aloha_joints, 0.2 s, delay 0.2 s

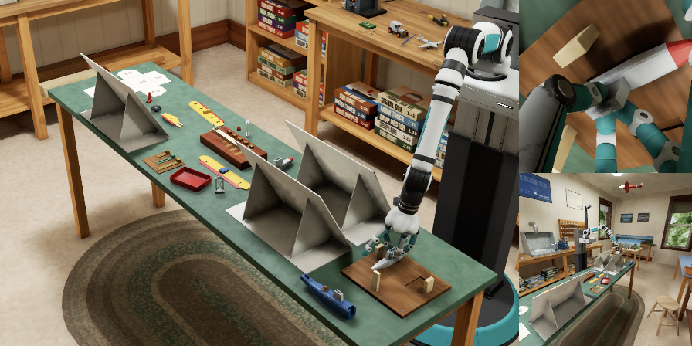R joints -12 66 80 -17 26 -54, 680 96 66, 18 -10 -98, 17 98 -7, 8, tips 0 -11 146, 89 -29 145, 7 11 145, -7 11 145, -89 -29 146. Torso joints 868. Base. Camera 2186 952 1395, -62 -58 -53, -68 73 0
[-0.203, 1.160, 1.396, -0.302, 0.451, -0.942, 0.05, 0.000, -0.011, 0.146, 0.089, -0.029, 0.145, 0.007, 0.011, 0.145, -0.007, 0.011, 0.145, -0.089, -0.029, 0.146, 0.868, 0.000, 0.000, 0.000]

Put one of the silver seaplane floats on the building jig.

[-0.194, 1.176, 1.392, -0.266, 0.425, -0.981, 0.03, 0.000, 0.012, 0.129, 0.089, -0.029, 0.145, -0.003, -0.008, 0.131, 0.002, -0.009, 0.131, -0.090, -0.029, 0.145, 0.868, 0.000, 0.000, 0.000]
